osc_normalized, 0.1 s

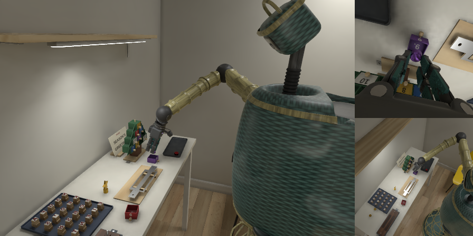R 691 -241 86, 31 2 -95, -10 100 -1, 25. Base. Camera 107 846 722, 35 -87 -34, -92 -38 3

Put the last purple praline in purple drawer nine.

[0.006, 0.000, -0.039, 0.000, 0.000, 0.000, 0.59, 0.000, 0.000, 0.000]
